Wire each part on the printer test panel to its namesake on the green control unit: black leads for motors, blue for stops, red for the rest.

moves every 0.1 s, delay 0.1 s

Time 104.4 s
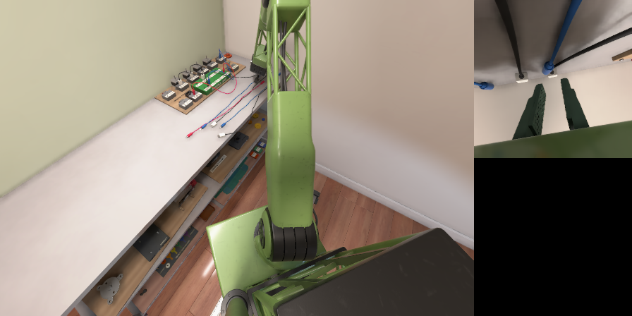C555 R543651536521550584403500524027e531526414 E480555

R504508515501505500500
R503512509
R502508504
R501507501
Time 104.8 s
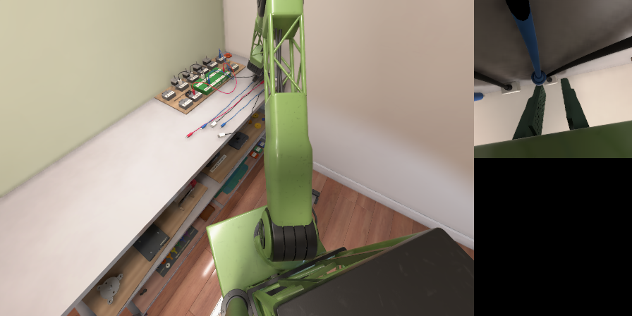C555 R545654543527550582405500531027e530532419 E480555

hold
hold
R500501500500500500473
hold
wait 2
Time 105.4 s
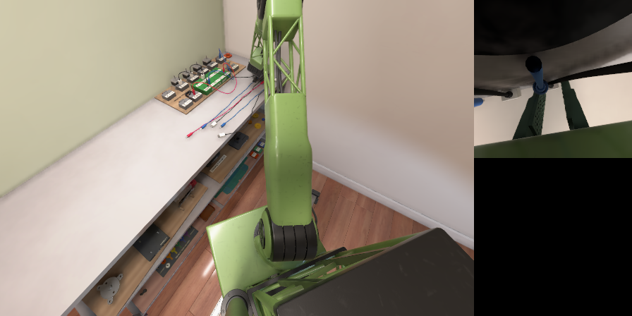C555 R545656544527549583405500531027e530534420 E480555

hold
hold
hold
hold
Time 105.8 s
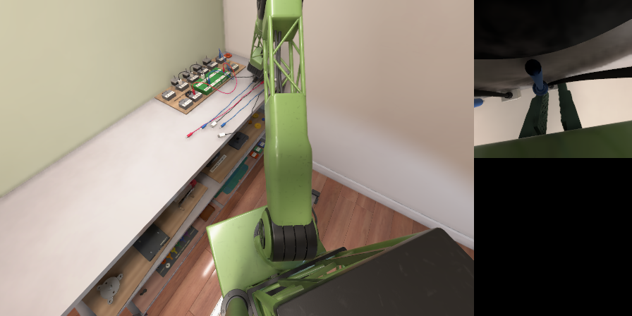C555 R545656544527550582405500531017e530534420 E480555

R501499500499500500500
R501493499496504501500
R501487499494508502500
R500485499494509503500
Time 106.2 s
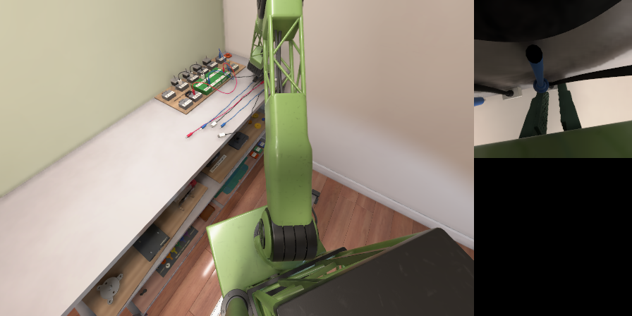C555 R545655543529552581406500533017e529533419 E480555

R500487499494508503500
R500486499494507503500
R499485499494507503500
R499485499494508503500
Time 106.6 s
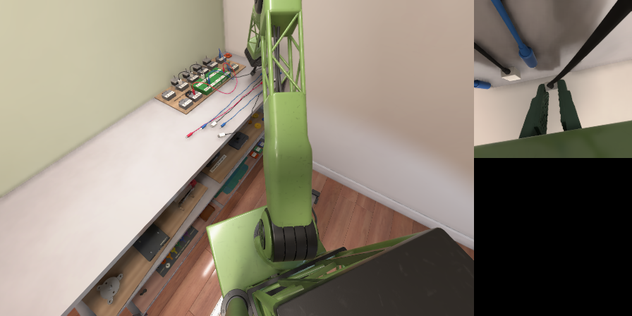C555 R545649543536560571411500545017e527529416 E480555

R497486498494508503500
R497485498494508503500
R496484498494508504500
R493484497494509505500
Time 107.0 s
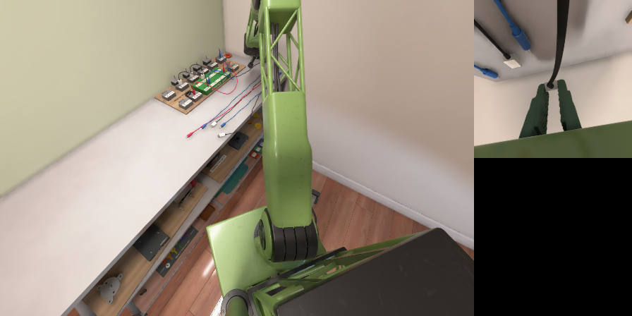C555 R544642542540568561416500555017e525526414 E480555

R490483496494510505500
R485483496493511506500
R480484494492513507500
R475487493491514508500
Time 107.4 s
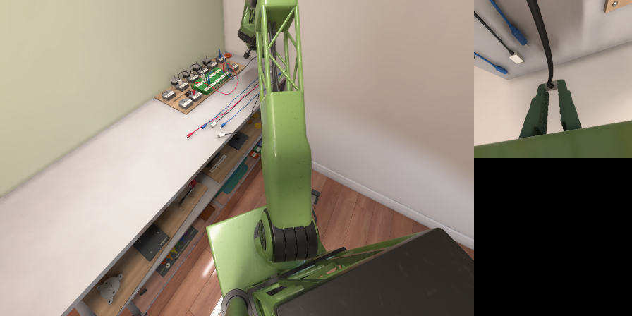C555 R540634541543576548425499567017e522525413 E480555

R472490492491515509500
R470492492492515510500
R469495492493514510500
R469497492493514511500
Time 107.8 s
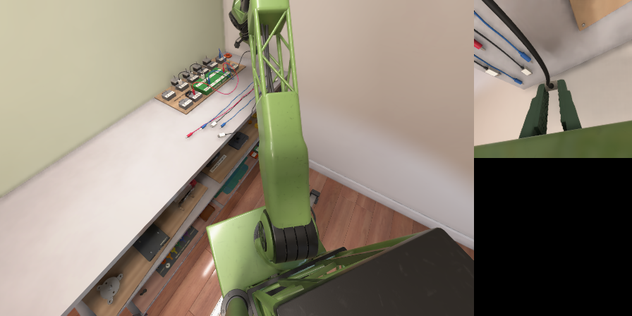C555 R528629538540587529442500581017e516528415 E480555

R469498492494514511500
R469497493495514511500
R469498493495514511500
R469500493495515512500
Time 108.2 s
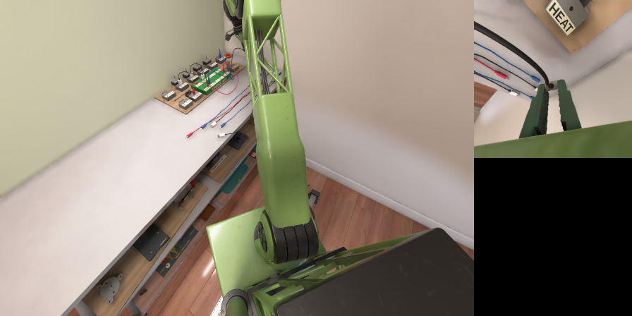C555 R514628534529595513461499592017e512532417 E480555

R468501493496515512500
R469500493497514512500
R469500493498514512500
R468501493499514513500
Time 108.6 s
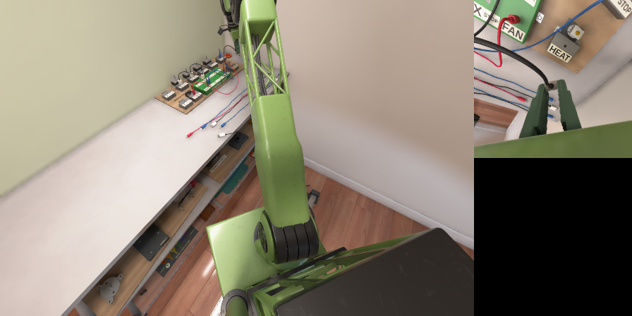C555 R500628531514599502482500598017e510536419 E480555

R468502493499514513500
R468503494500515513500
R468504494501515512500
R468503494501514512500
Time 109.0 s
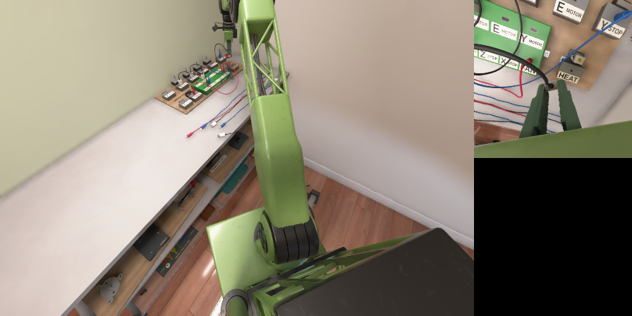C555 R485629528495600500504500600017e509535418 E480555

R469505494502514513500
R470508495503514513500
R472511495503514512500
R476516497504514512500
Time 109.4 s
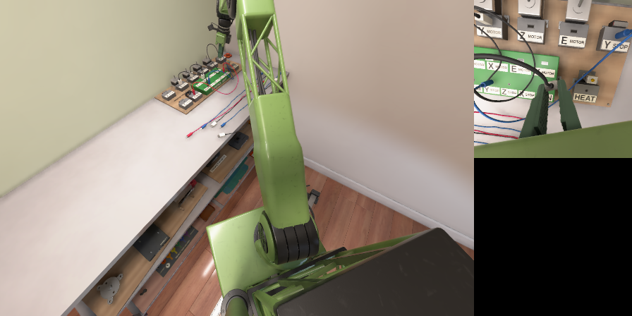C555 R471631526477597506526500597017e507531415 E480555

R483519498505514512500
R491519499505514511500
R496518501505513510500
R499514501505511508500
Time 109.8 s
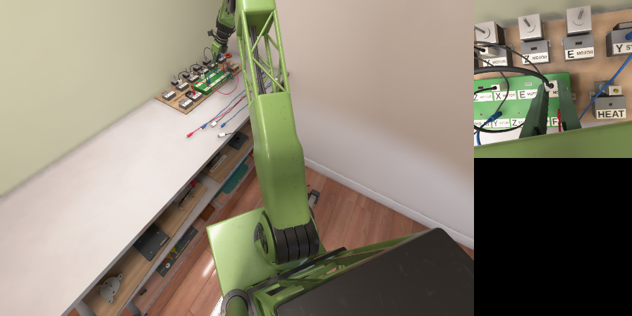C555 R464639525464591519546500589017e507527413 E480555

R500508500503507505500
R501504500501504502500
R501502501501501501500
R500500500
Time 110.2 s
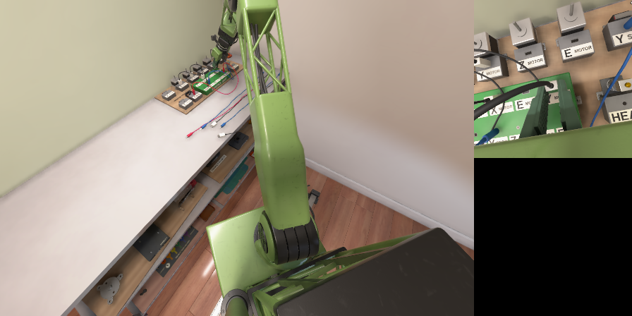C555 R463643525459587528557500582017e508526412 E480555

R500499500500500500500
hold
R500500500
R500502500
